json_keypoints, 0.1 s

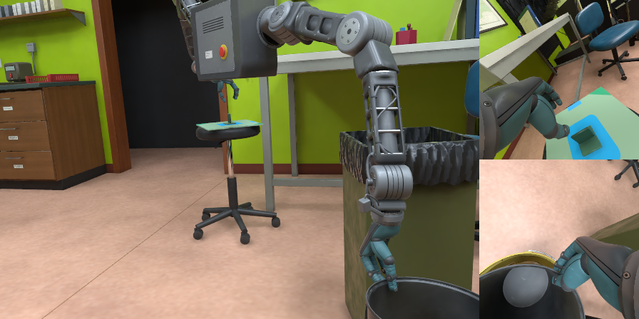R -113 -727 341, -10 -54 -84, 9 83 -55, 1, tips 15 35 124, 23 50 124, 5 52 125, -12 45 120. L 275 545 695, 16 -6 -98, -95 25 -17, 45, tips 15 -17 124, 21 -77 125, 3 -77 125, -12 -77 121. Base. Camera -768 -1245 792, 51 84 -20, 85 -53 -7
{"right": {"points": [-101.2, -661.9, 441.1, -113.8, -735.6, 346.6, -111.8, -718.0, 335.0], "thumb": [14.9, 34.9, 123.7], "index": [22.7, 50.0, 124.2], "middle": [5.2, 51.9, 124.7], "ring": [-12.2, 45.3, 119.9]}, "left": {"points": [255.5, 552.3, 813.3, 244.3, 553.5, 689.5, 306.1, 537.0, 700.8], "thumb": [14.8, -16.7, 124.1], "index": [20.9, -76.6, 125.4], "middle": [3.5, -76.7, 124.8], "ring": [-12.2, -77.4, 121.3]}, "base": [0.0, 0.0, 0.000]}

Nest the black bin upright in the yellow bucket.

{"right": {"points": [-101.5, -661.9, 420.5, -114.3, -736.4, 326.8, -112.5, -719.9, 315.6], "thumb": [15.6, 63.6, 109.8], "index": [20.1, 42.3, 120.8], "middle": [5.1, 42.8, 120.4], "ring": [-11.6, 42.7, 119.0]}, "left": {"points": [255.4, 551.7, 813.0, 244.2, 552.8, 689.2, 306.1, 536.3, 700.5], "thumb": [14.9, -16.6, 124.1], "index": [20.4, -77.2, 125.2], "middle": [3.5, -76.8, 124.7], "ring": [-12.5, -76.9, 121.4]}}
